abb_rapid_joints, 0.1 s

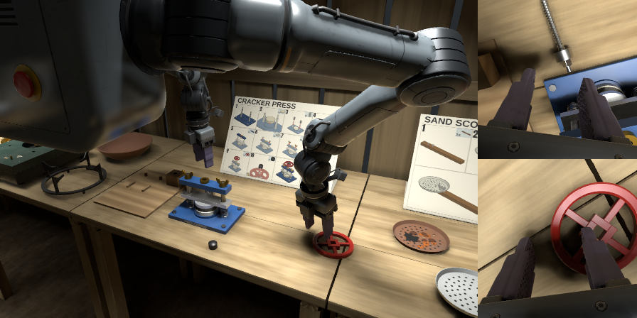R joints 74 58 -120 106 -43 -32 -26, 405 -346 38, 23 -10 -97, -40 -92 0, 50. L joints 87 14 -113 91 -64 -10 -42, 480 50 136, 12 -1 -99, -47 -88 -5, 46. Torso joints 765. Base. Camera -368 -486 595, 82 40 -42, 43 -90 -2
T_ROB_R: MoveAbsJ [74.0,57.9,-119.6,105.7,-42.9,-32.0,-26.4], vmax, fine, tool0;
T_ROB_R: g_MoveTo 49.9;
T_ROB_L: MoveAbsJ [86.8,14.2,-113.0,90.8,-64.1,-10.3,-41.8], vmax, fine, tool0;
T_ROB_L: g_MoveTo 46.3;
Set_torso [765.0];
Set_base [0.0,0.0,0.0];

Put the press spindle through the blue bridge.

T_ROB_L: MoveAbsJ [83.0,13.5,-111.6,85.0,-62.9,-13.2,-32.1], vmax, fine, tool0;
Set_base [0.1,0.1,0.0];
